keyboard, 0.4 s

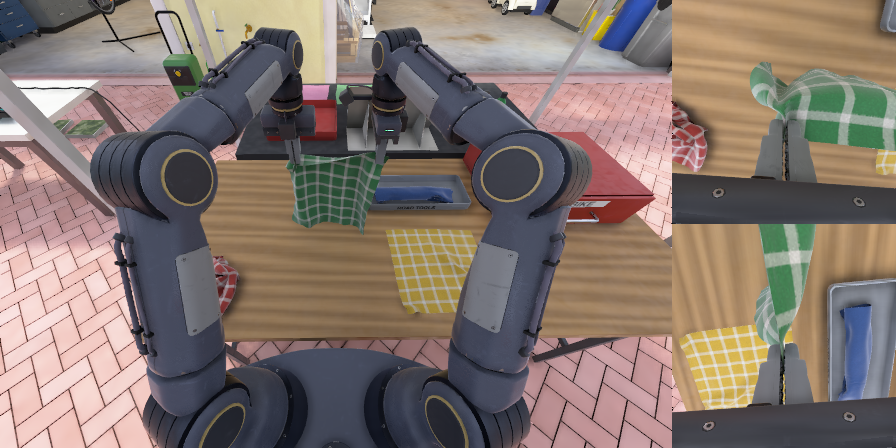R 107 380 510, 0 100 0, 0 0 100, 2. L -101 380 510, 0 100 0, 100 0 0, 2. Base. Head 0 52. Camera 693, 0 78 62, 100 0 0

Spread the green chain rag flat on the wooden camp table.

R> f12 w49 x1 L> f12 w48 x2
